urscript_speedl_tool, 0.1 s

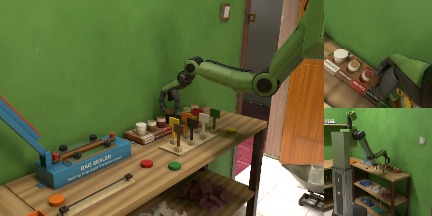R 37 419 1295, 0 100 -2, -80 1 60, 36, tips 15 20 124, 24 71 125, 7 71 125, -11 42 56. Base. Camera 1320, 0 30 95, 100 -1 0

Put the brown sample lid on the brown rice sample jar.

speedl(in_tool([0.193, 0.089, 0.028, 0.01, 0.04, -0.51]), a=5)
rq_move(199)
set_thumb([0.000, 0.000, 0.000])
set_index([0.000, 0.000, 0.000])
set_middle([0.000, 0.000, 0.000])
set_ring([0.000, 0.000, 0.000])
set_base([0.000, 0.000, 0.00])
